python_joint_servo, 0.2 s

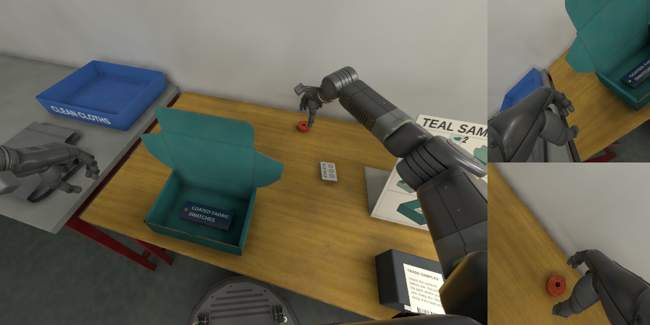R joints 71 34 -62 58 51 -58 24, 690 -300 72, 0 -1 -100, 100 -3 0, 84, tips 15 -3 124, 23 96 125, 6 96 125, -10 41 66, -21 40 60. L joints 43 95 -42 127 85 -49 11, 382 344 169, 0 0 -100, -90 43 0, 26, tips 15 -26 124, 24 -67 125, 6 -67 125, -10 -40 66, -22 -39 60. Torso joints 267. Base. Head -5 49. Camera 100 -6 569, 61 -6 -79, -8 -100 1
right.servo_j([1.233, 0.592, -1.075, 1.009, 0.898, -1.005, 0.421])
right.gripper.move(0.084)
right.move_thumb(0.015, -0.003, 0.124)
right.move_index(0.023, 0.096, 0.125)
right.move_middle(0.006, 0.096, 0.125)
right.move_ring(-0.010, 0.041, 0.066)
right.move_little(-0.021, 0.040, 0.060)
left.servo_j([0.753, 1.656, -0.733, 2.209, 1.488, -0.862, 0.185])
left.gripper.move(0.026)
left.move_thumb(0.015, -0.026, 0.124)
left.move_index(0.024, -0.067, 0.125)
left.move_middle(0.006, -0.067, 0.125)
left.move_ring(-0.010, -0.040, 0.066)
left.move_little(-0.022, -0.039, 0.060)
torso.move(0.267)
base.move(0.000, 0.000, 0.000)
head.move(-0.083, 0.851)

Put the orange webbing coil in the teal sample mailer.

right.servo_j([1.213, 0.572, -1.075, 0.970, 0.889, -0.969, 0.411])
right.gripper.move(0.080)
right.move_thumb(0.015, 0.001, 0.125)
right.move_index(0.023, 0.094, 0.126)
right.move_middle(0.006, 0.094, 0.125)
right.move_ring(-0.010, 0.041, 0.065)
right.move_little(-0.021, 0.040, 0.059)
left.gripper.move(0.025)
left.move_thumb(0.014, -0.026, 0.124)
left.move_index(0.024, -0.068, 0.125)
left.move_little(-0.021, -0.039, 0.060)
head.move(-0.084, 0.851)
